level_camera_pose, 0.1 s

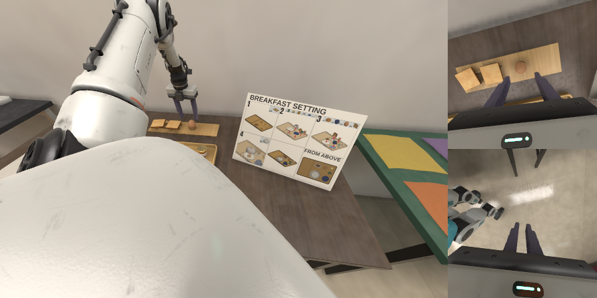R 405 358 -271, 0 100 0, 88 0 -47, 18. L -184 443 669, 3 99 11, 98 -1 -20, 68. Base. Head 54 46. Camera 1367, 0 72 70, 100 0 0
R601590182500600500588500453018 L454611417503599511598499480068 B500500500 E500500

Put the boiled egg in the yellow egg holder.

R601589182 L455612421502599511599499487068
